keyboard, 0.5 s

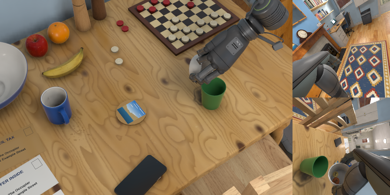R 141 918 796, -53 78 33, -52 2 -86, 67, tips 19 12 148, 29 96 149, 8 97 149, -12 51 67, -26 49 61. L 924 788 284, 0 100 0, 20 0 98, 114, tips 18 13 147, 25 -124 148, 5 -124 149, -15 -125 145, -33 -123 122. Camera 1816, -2 80 60, 100 3 0

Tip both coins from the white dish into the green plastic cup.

R> d13 f2 s7 i10 j17 x15
